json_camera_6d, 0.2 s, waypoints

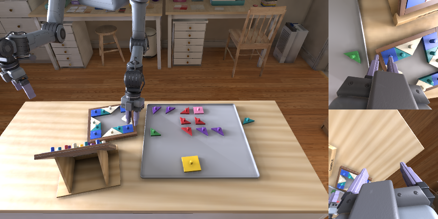R -616 -82 935, 1 73 69, -81 -40 44, 94. L -150 58 988, -8 90 43, -95 -20 22, 27. Camera 788, -1 -72 -69
{"right": {"position": [-0.616, -0.082, 0.935], "rotation": [-0.593, 0.560, -0.579, -0.805, -0.400, 0.438], "gripper": 0.094}, "left": {"position": [-0.150, 0.058, 0.988], "rotation": [-0.286, 0.391, -0.875, -0.955, -0.197, 0.224], "gripper": 0.027}}

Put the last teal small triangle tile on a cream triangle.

{"right": {"position": [-0.616, -0.082, 0.935], "rotation": [-0.593, 0.560, -0.579, -0.805, -0.400, 0.438], "gripper": 0.094}, "left": {"position": [-0.098, 0.052, 0.992], "rotation": [-0.222, 0.410, -0.885, -0.973, -0.152, 0.174], "gripper": 0.027}}
